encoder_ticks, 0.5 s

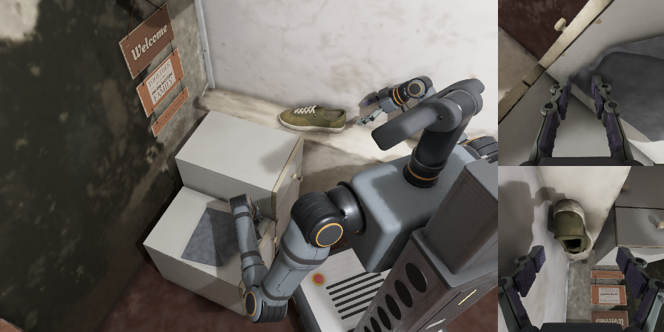R joints 13 36 109 63 -80 -31, 554 -234 591, 47 49 -73, -73 68 -1, 96. L joints -17 29 110 40 -76 10, 395 267 359, 22 -24 -95, -1 97 -25, 30. Torso joints 334. Camera -271 459 1552, 60 -17 -78, -34 -94 -5
2194,2459,3289,2766,1132,1699,96,1858,2379,3295,2502,1185,2164,30,334

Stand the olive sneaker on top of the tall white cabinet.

2193,2459,3289,2766,1132,1700,96,1854,2381,3344,2510,1157,2183,30,334
